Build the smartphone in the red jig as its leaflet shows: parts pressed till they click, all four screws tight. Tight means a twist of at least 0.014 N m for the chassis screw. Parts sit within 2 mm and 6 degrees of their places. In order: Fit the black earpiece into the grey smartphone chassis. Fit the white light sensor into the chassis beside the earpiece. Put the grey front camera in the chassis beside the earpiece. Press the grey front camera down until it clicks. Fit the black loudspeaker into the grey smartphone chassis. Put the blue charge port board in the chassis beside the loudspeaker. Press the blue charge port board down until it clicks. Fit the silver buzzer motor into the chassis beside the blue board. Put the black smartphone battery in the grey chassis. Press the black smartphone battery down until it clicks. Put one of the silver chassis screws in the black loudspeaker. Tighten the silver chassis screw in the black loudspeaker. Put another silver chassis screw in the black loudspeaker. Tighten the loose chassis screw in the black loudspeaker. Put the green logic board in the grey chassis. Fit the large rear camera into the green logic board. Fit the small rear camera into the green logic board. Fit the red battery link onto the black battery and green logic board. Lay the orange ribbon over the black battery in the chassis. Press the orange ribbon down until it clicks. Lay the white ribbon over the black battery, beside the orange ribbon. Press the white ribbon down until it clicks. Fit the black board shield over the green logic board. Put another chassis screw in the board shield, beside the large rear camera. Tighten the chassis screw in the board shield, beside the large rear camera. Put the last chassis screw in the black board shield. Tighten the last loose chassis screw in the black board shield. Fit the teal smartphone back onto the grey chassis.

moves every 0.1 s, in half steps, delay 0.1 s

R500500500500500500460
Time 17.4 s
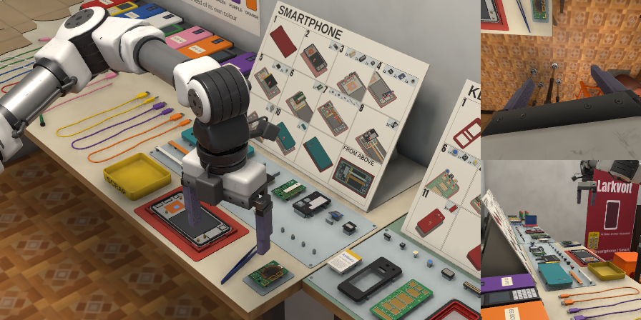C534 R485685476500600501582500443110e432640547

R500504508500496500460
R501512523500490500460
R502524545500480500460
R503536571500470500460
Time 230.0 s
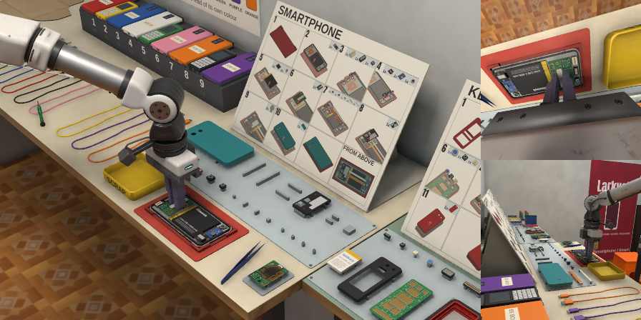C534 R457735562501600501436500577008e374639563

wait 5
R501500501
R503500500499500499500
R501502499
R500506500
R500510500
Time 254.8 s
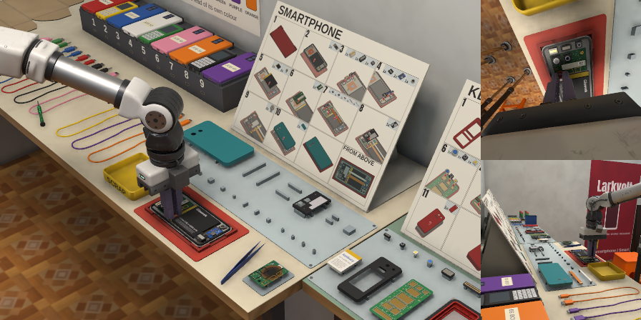C534 R455736555499600501577500564008e372645564

hold
R500508500499500501510
R500502500499500501505
hold
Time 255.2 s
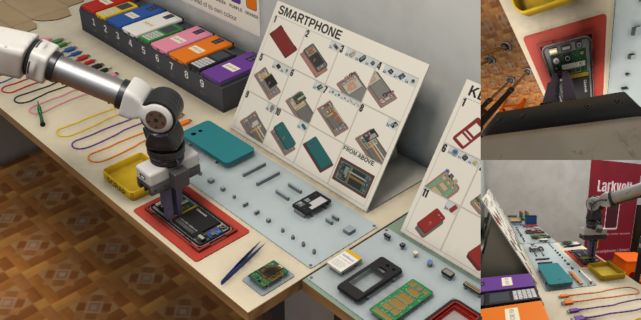C534 R455736555499600501577501564008e372645564

R499500499
hold
hold
R499496501
R499492501
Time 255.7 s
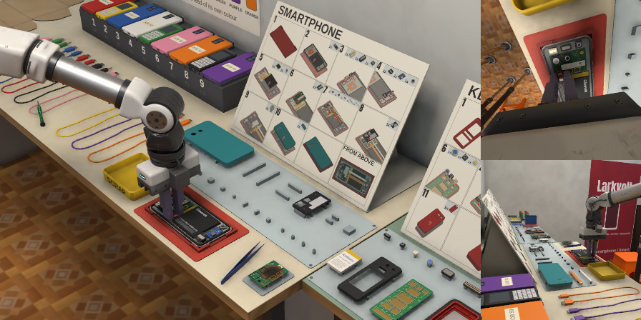C534 R455736555499600501577501564012e372645564

R499480499
R499474499
R500480500
hold
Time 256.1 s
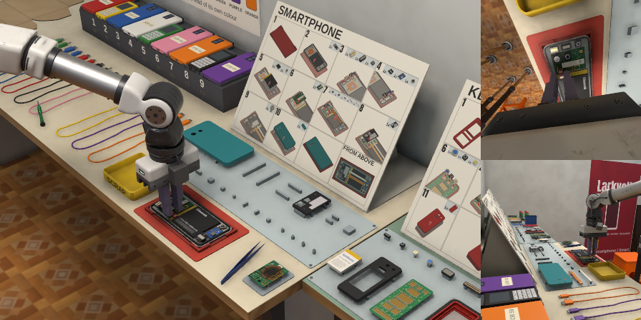C534 R455733555499600500577501564013e371643564

hold
hold
R500500500
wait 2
R500492508500500500507
R500486521
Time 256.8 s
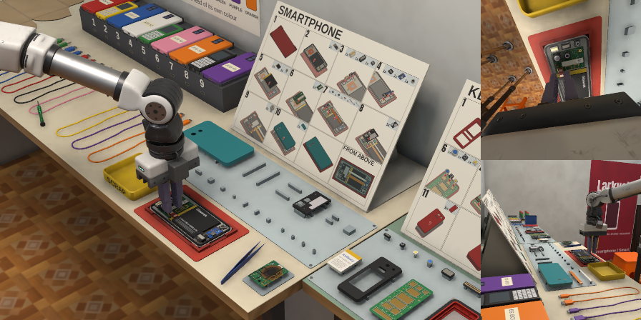C534 R455732555498600500577501564013e371643563

R501488550
R502496578499498499500
R503500598
R502500607
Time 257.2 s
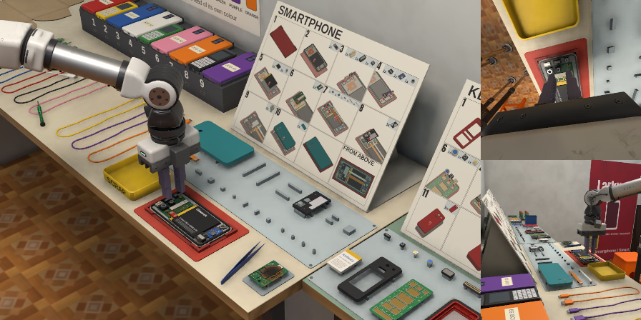C534 R455730566499600500577501564020e370643563

R501500609
R502500610501500499500
R502500610
R504500609
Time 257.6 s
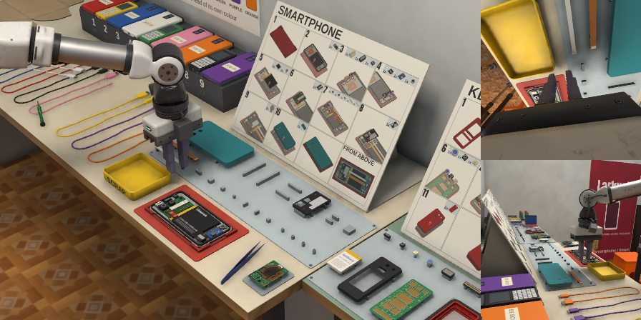C534 R456729591500600499577501564020e373649565

R504500603
R503500592
R502500569501500499500
R501502544
